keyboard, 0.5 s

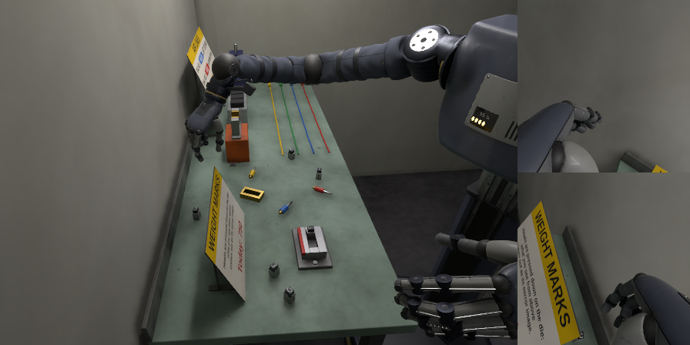R -153 474 729, 2 100 -2, -70 0 -72, 28, tips 15 17 124, 15 77 125, 7 44 74, -10 40 66, -21 39 60. L 187 325 242, -67 44 60, 70 12 70, 96, tips 15 12 123, 21 -106 124, 4 -106 125, -13 -107 122, -28 -104 102. Base. Camera 714, -3 60 80, 100 4 0

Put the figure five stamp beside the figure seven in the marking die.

R> a34 f77 w8 i4 q18 j5 x1
